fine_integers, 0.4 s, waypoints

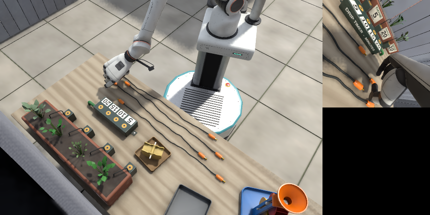R 424 -504 25, -21 -39 -90, 88 -48 0, 17, tips 24 40 155, 24 94 156, 9 62 105, -14 57 94, -31 56 85. Base. Camera 1199 -40 1086, -53 -13 -83, -26 96 1
42422,-50365,2507,24536,14567,-5651,1664,2414,3971,15498,2450,9357,15625,892,6172,10533,-1404,5711,9385,-3056,5559,8469,0,0,0

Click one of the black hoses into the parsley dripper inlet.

42324,-50521,2296,24541,14571,-5648,1675,2397,3906,15468,2440,9369,15629,886,6219,10535,-1409,5671,9383,-3012,5543,8426,-4,-8,0
